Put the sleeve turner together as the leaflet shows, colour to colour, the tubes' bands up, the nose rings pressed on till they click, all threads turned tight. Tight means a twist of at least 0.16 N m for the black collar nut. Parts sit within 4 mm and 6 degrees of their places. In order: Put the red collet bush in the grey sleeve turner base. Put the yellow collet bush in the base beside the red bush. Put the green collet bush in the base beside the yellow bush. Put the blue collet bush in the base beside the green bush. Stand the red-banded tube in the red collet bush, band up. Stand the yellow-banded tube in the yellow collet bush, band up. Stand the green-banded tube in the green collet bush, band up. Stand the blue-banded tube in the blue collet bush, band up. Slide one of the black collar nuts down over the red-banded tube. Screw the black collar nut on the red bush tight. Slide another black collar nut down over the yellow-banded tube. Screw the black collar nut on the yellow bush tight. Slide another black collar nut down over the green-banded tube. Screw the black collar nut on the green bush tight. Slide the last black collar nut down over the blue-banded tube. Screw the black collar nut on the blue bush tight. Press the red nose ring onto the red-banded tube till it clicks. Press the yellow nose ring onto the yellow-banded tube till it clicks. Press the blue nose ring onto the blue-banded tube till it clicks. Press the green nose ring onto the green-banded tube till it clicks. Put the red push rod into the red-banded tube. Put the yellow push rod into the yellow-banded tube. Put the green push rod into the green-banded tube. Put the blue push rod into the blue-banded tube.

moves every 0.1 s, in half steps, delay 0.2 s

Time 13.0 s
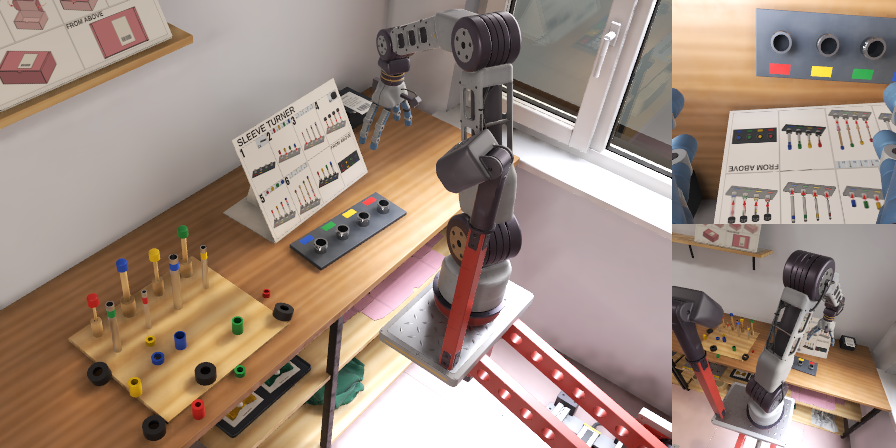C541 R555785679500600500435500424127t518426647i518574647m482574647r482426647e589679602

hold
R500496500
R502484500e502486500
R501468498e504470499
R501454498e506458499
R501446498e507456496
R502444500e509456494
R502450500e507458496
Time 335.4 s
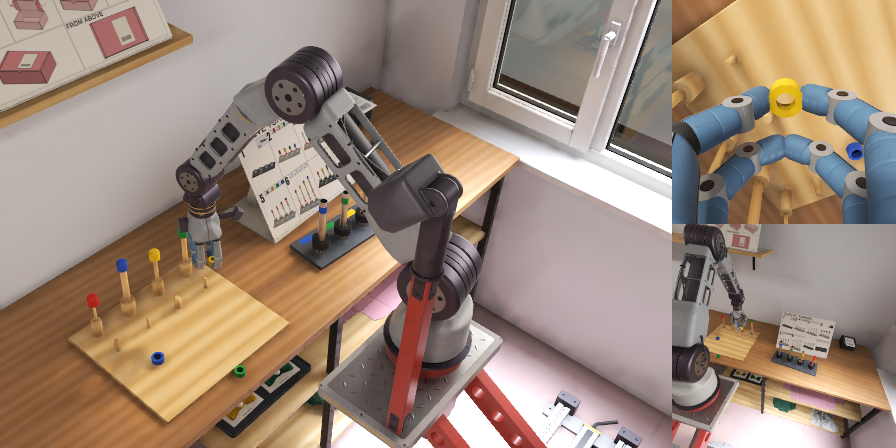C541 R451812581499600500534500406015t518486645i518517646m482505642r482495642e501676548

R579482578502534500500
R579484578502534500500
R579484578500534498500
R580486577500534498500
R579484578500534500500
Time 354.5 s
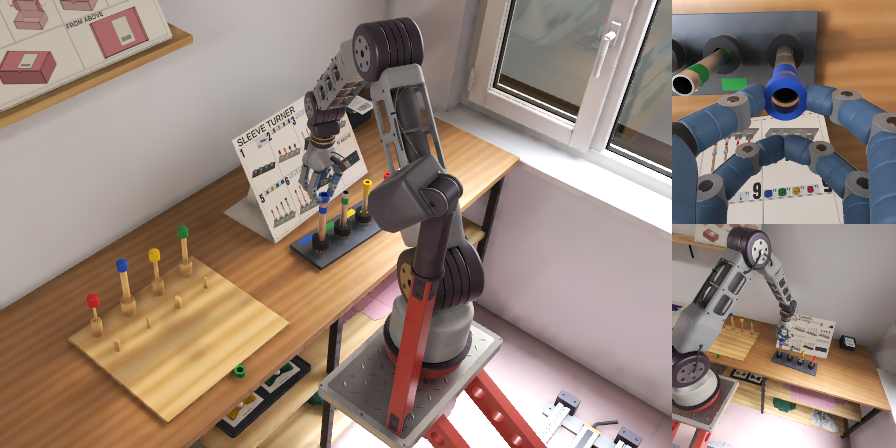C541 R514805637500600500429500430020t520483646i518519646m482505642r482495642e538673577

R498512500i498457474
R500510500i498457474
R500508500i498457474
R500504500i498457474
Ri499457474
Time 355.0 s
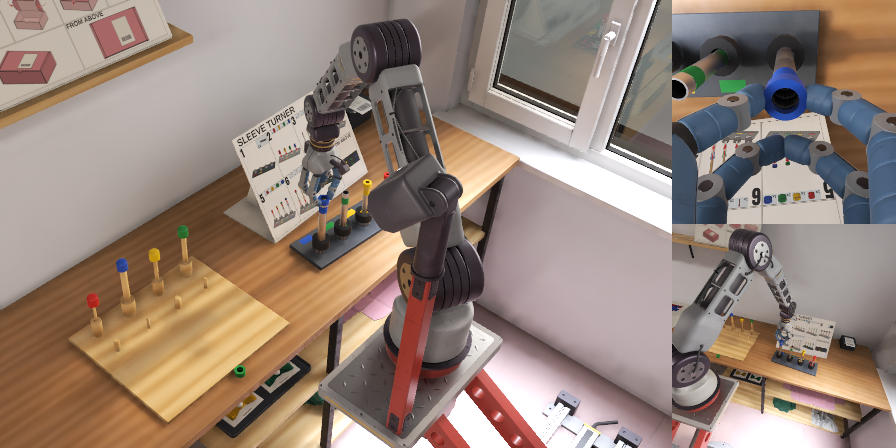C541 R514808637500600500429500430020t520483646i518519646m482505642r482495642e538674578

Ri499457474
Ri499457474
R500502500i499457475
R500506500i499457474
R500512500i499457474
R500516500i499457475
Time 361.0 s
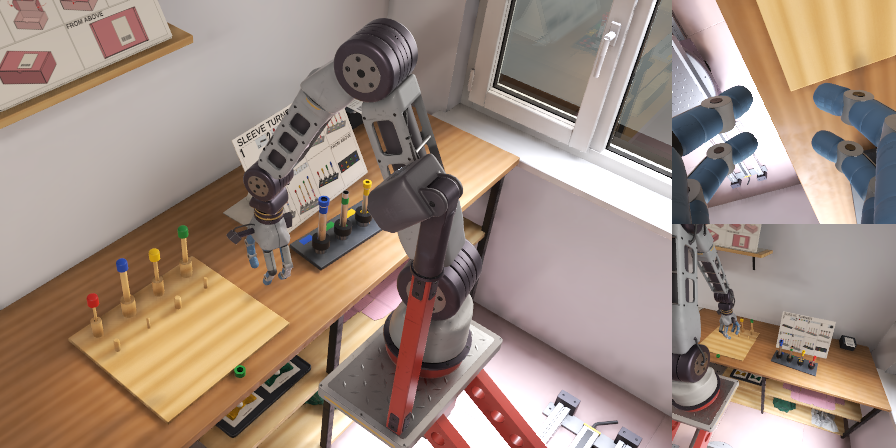C541 R485797556500600501454500589040t518472647i518527647m482528647r482472647e528653531

R475552432500562502500
R479566437500562502500
R481578445499560502500
R482592453498558500500
R487598462498554500500
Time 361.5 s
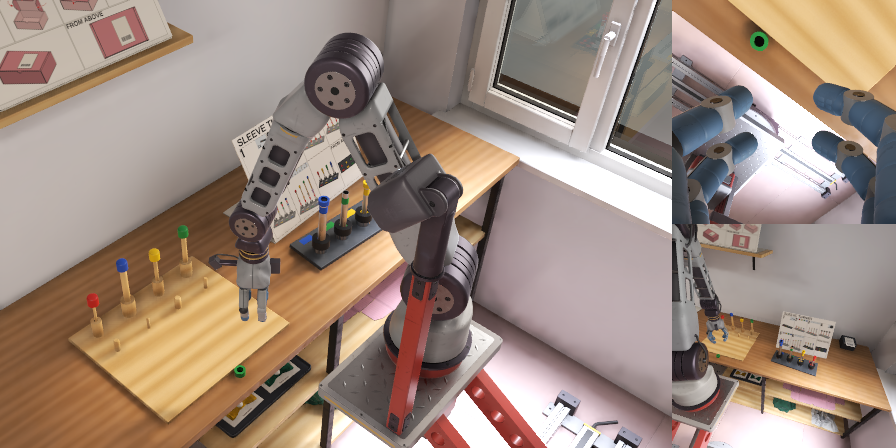C541 R479809539500600501506499600040t518472647i518527647m482528647r482472647e515659526

R492594475500546500500
R494582485500534502500
R496566493500520502500
R499550496
R500532498500502500500
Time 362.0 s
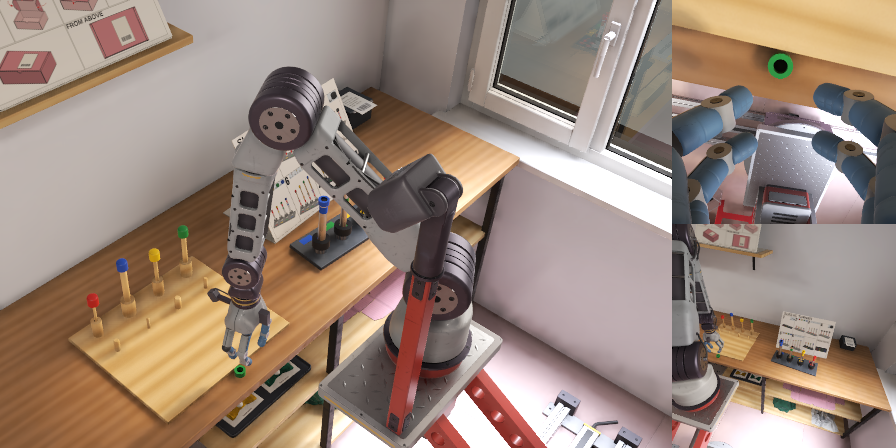C541 R476832530500600500547500588040t518472647i518527647m482528647r482472647e493676526

R500520498
hold
R500502500
hold
hold
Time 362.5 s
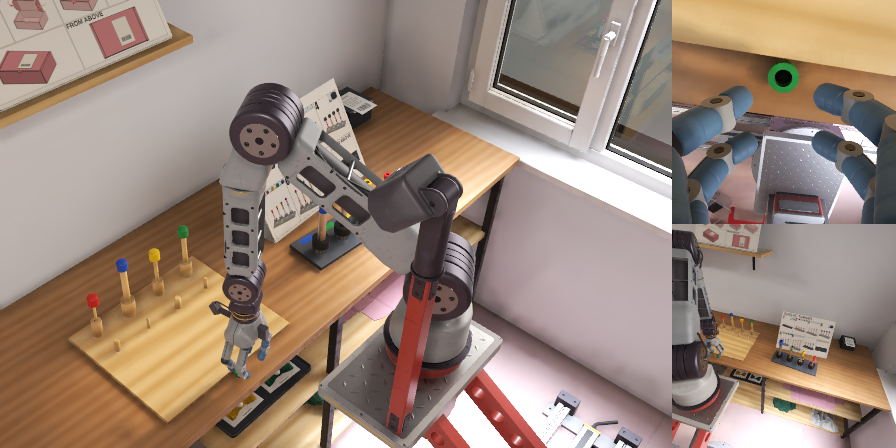C541 R476840530500600500550500587040t518472647i518527647m482528647r482472647e486683527

R498516500500502500500
R498532500
R498546500
R500544500t500502500i500498500m500498500r500502500
R500536500i500497499m500497499r500503499
R500522500t500507498i500489497m500489497r500511497
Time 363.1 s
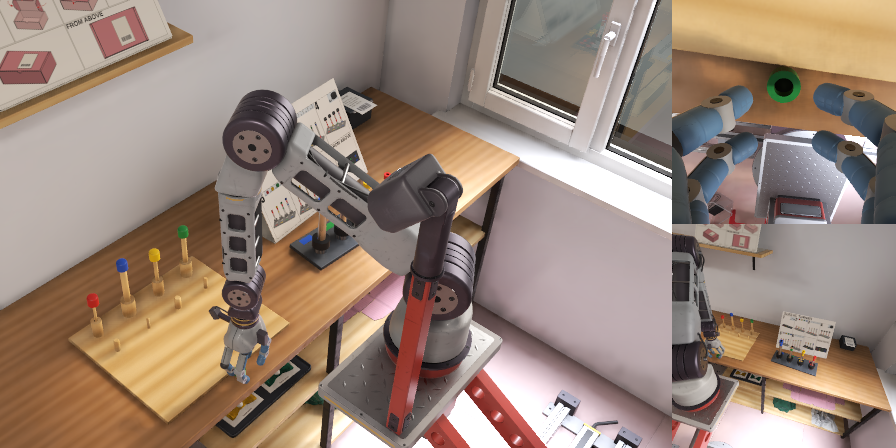C541 R476845530500600500551500586040t518472647i518527647m482528647r482472647e483688527

R500512500500500502500t500501500i500499500m500499500r500501500
Rt500506498i500492498m500492498r500508498
Rt500498501i500504501m500503501r500497501
Rt500500501i500501501m500501501r500499501
Rt500502501i500499501m500499501r500501501
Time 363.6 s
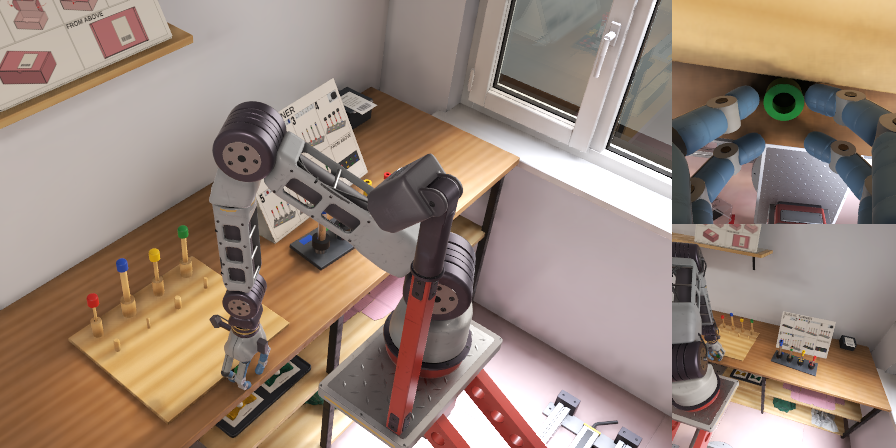C541 R476851530500600500551500586029t518477646i518521646m482522646r482478646e479693528

Ri500497501m500497501r500503501
Rt500505500i500496500m500496500r500504500
Rt500505500i500496500m500496500r500504500
Rt500505500i500495500m500495500r500505500
Rt500501500i500498500m500499500r500501500
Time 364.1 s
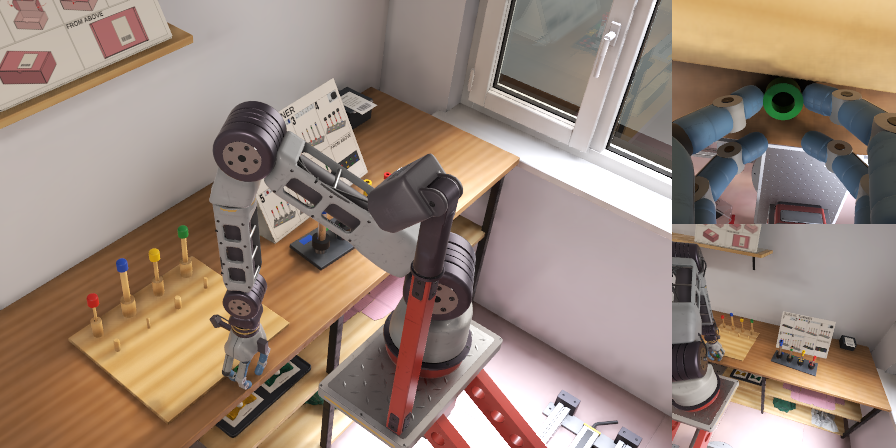C541 R476850530500600500551500586024t518480646i518520647m482520646r482480647e479693528

Rt500506497i500490496m500492497r500508497
Rt500512494i500481492m500485493r500516493
Rt500516493i500477490m500480491r500520491
R500498500m500486494r500514494
R500490500t500516494i500477490
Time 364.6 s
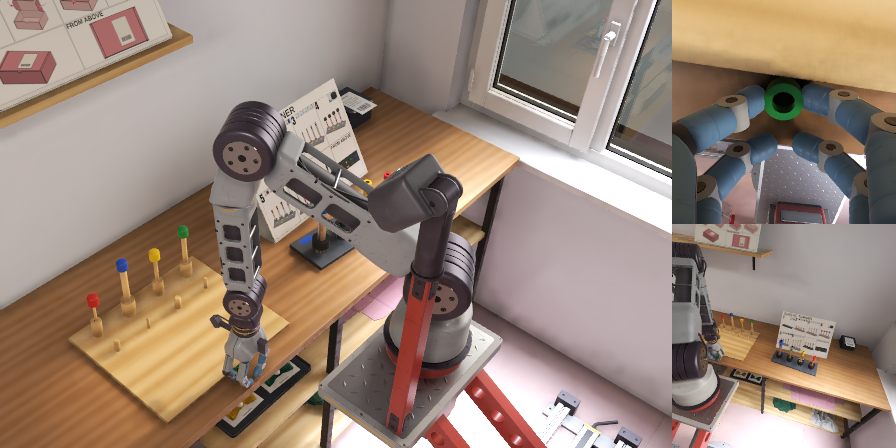C541 R476851530500600500551500586020t518482646i518518646m482510644r482490644e479693528

R500482500
R500470500m500490495
R500464500
R500468500
R500480500
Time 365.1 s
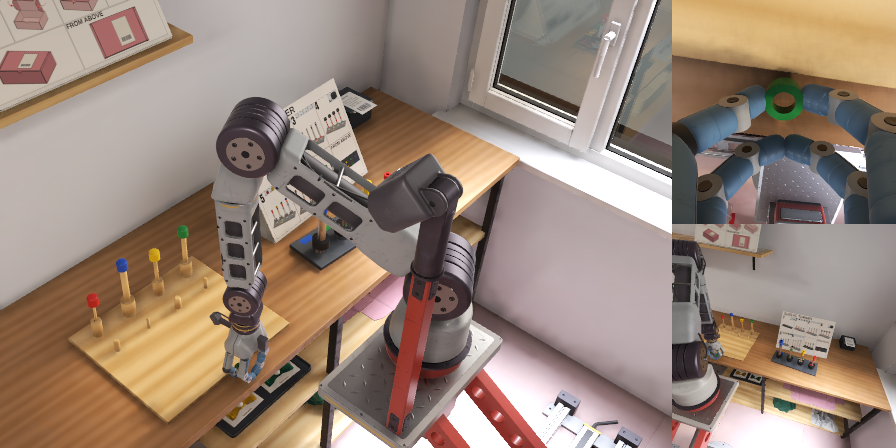C541 R476847530500600500551500586019t518483646i518518646m482506642r482494642e481690528

R500490500
hold
hold
hold
R505490511500498500500t500524488i500467482m500480488r500520488
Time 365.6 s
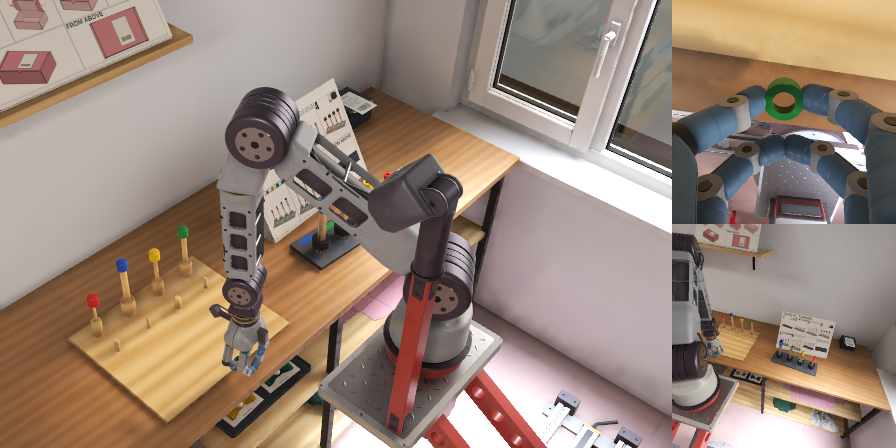C541 R476842530500600500551500586019t518483646i518518646m482506642r482494642e485685527

R510480526500494500500t500529485i500460477m500474483r500526483
R520470547500486500500t500530484i500459475m500473482r500528482
R525468562500474500500m500473482
R532460581500462500500
R537456592500452498500
R538452598500442498500
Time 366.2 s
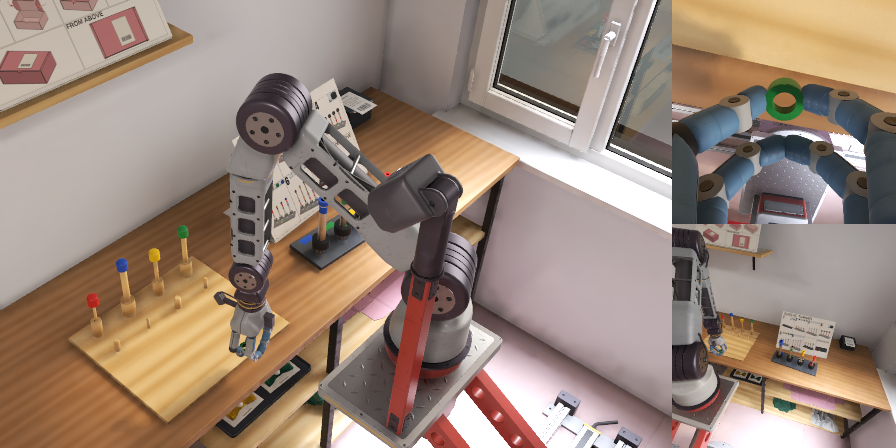C541 R479837538499600500542500591018t518484646i518517646m482505642r482495642e490680534

R538454596500438500500
R537456592500436500500
R534458589500436500500
R532460583502434500500
R531462579502434500500
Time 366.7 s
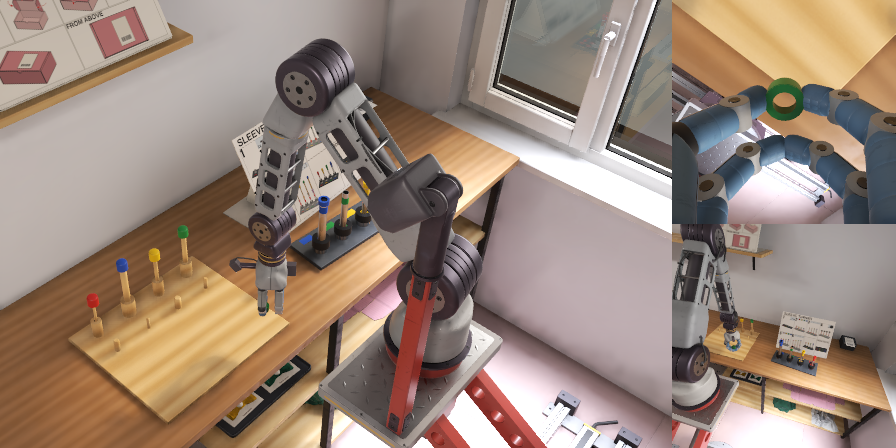C541 R489826561499600500495500600018t518484646i518517646m482505642r482495642e507671548

R531464577501436498500
R531464577500436498500
R531464575500436498500
R531464575500436500500
R530466573500436500500
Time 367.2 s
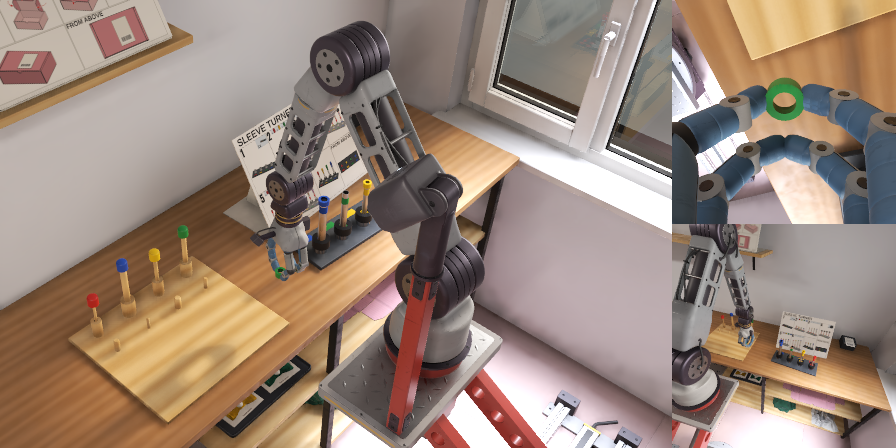C541 R497815583500600500438500578018t518484646i518517646m482505642r482495642e524665557

R530466573500436500500
R529466575502436500500
R531466577502436500500
R531466577501436498500
R531468579500436498500
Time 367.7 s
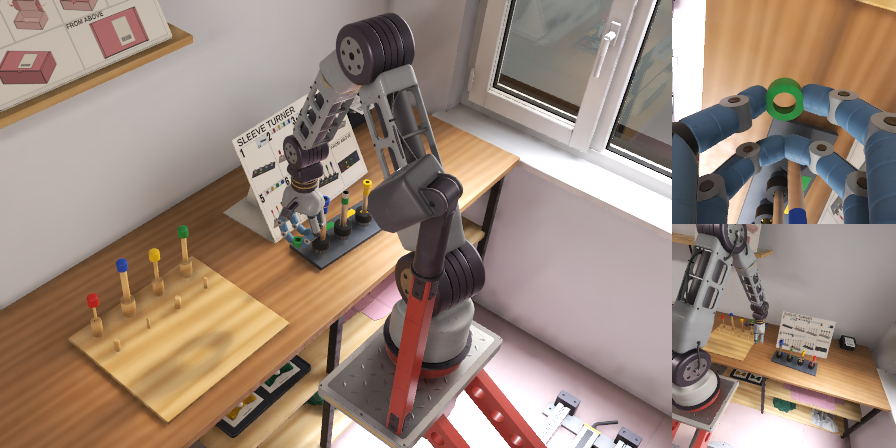C541 R505806602499600500406499533018t518484646i518517646m482505642r482495642e534663561

R532468583500436498500
R535470586500436500500
R537470592500436500500
R540474597500436500500
R541480603502438500500
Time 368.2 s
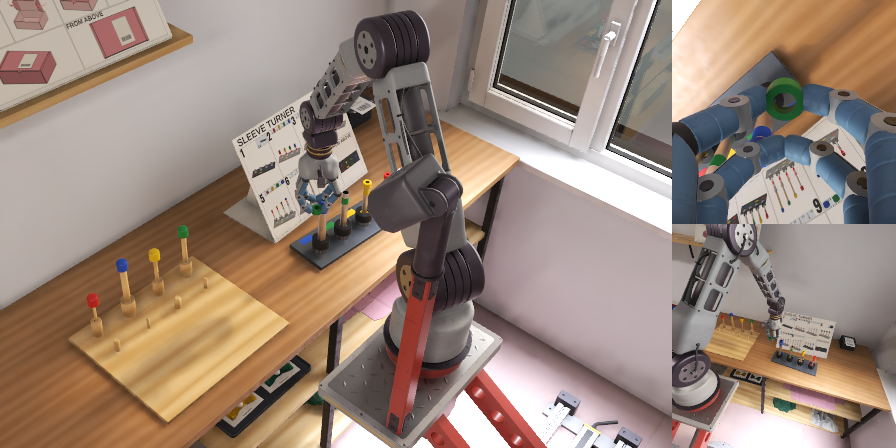C541 R513799621500600500401500484018t518484646i518517646m482505642r482495642e539664566

R541490603502444500500
R537508594502454500500
R531526577500464498500
R520540551500478498500
R511542528502488500500
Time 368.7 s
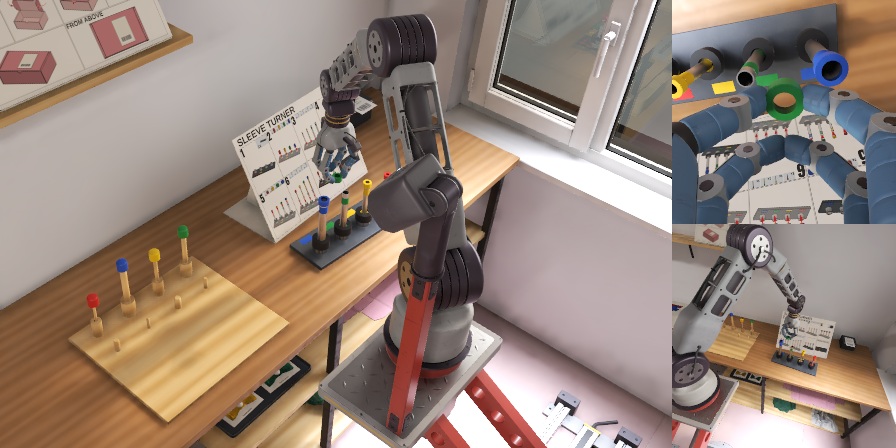C541 R523795646500600500421500438018t518484646i518517646m482505642r482495642e545671577

R505532511
R501520504
R500510502
R500504500
hold
